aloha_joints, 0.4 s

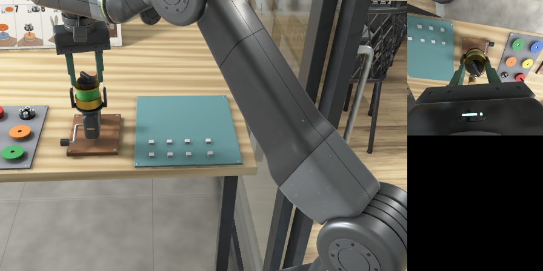R joints -35 57 40 0 83 -146, 662 337 182, 0 0 -100, -2 100 0, 47. Torso joints 502. Base. Camera -300 379 734, 76 -25 -60, -29 -96 4
[-0.604, 0.996, 0.701, 0.002, 1.445, -2.557, 0.43, 0.502, 0.000, 0.000, 0.000]

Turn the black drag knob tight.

[-0.604, 0.997, 0.699, 0.001, 1.448, -2.556, 0.30, 0.502, 0.000, 0.000, 0.000]
